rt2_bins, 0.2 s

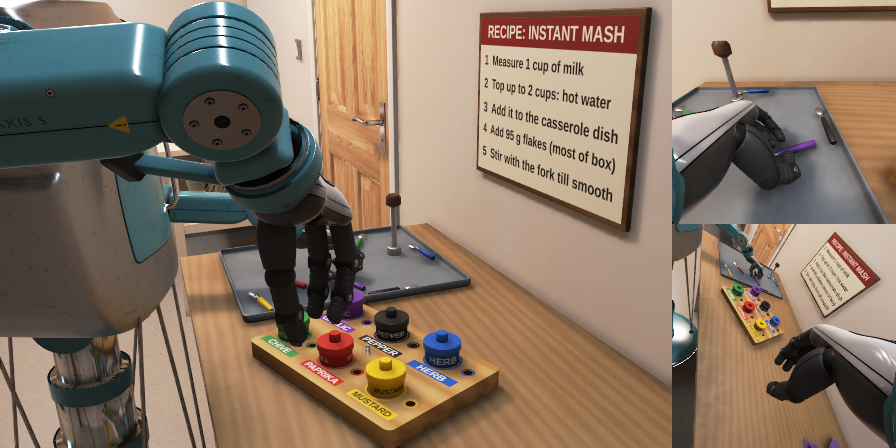R 375 -451 302, 0 0 -100, 50 87 0, 28, tips 15 26 125, 24 68 125, 6 69 125. L 424 299 18, 37 -53 -77, -82 -57 0, 9, tips 18 -30 106, 18 -64 108, 7 -43 74. Base. Camera 394 -923 530, 1 95 -31, 100 -2 -5

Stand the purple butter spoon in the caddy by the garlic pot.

0 128 128 128 128 128 128 182 128 128 128 128 128 128 128 128 128 128 129 119 128 128 127 229 128 128 128 128 128 128 128 128 128 128 128 128
